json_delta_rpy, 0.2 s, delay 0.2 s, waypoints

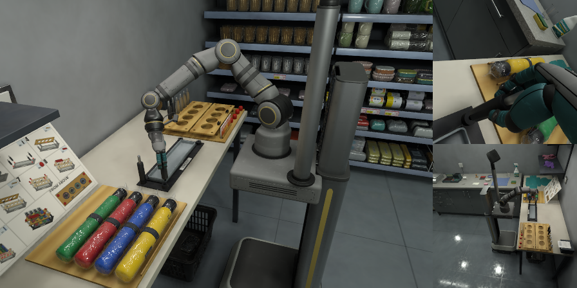R 401 234 959, 0 0 -100, -49 87 0, 14, tips 13 26 104, 20 54 105, 4 52 104. Base. Camera -43 964 1524, 28 -82 -51, -95 -31 -2

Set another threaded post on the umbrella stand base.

{"arm": {"position": {"x": -1.2, "y": 2.7, "z": -6.9}, "rotation": {"roll": 0.1, "pitch": -0.1, "yaw": 1.1}, "grip": 0.00, "thumb": {"thumb_x": 4.2, "thumb_y": 24.2, "thumb_z": -10.1}, "index": {"index_x": -3.1, "index_y": -19.5, "index_z": -8.0}, "middle": {"middle_x": 0.4, "middle_y": -6.2, "middle_z": -2.3}}, "base": {"forward": 0.2, "left": -0.6, "turn_left": 0.0}}
